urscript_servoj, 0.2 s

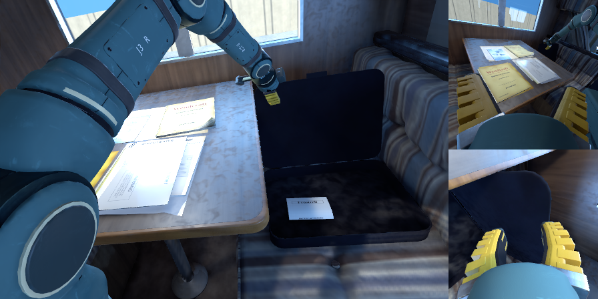R joints 54 45 -23 69 53 7 28, 354 -878 828, 27 -66 -70, 51 -52 68, 51. L joints 15 29 2 117 70 69 37, 506 96 996, 15 -98 -14, -99 -16 6, 87. Torso joints 17. Camera -176 -244 1148, 68 -49 -54, -66 -73 -17
servoj([0.9361, 0.7824, -0.4062, 1.2011, 0.9251, 0.1155, 0.4929]) # right
rq_move(106) # right
servoj([0.2612, 0.4980, 0.0376, 2.0423, 1.2240, 1.1960, 0.6531]) # left
rq_move(1) # left
set_torso([0.017])

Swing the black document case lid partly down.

servoj([0.8481, 0.8191, -0.5299, 1.1531, 0.9340, 0.1262, 0.5799]) # right
rq_move(110) # right
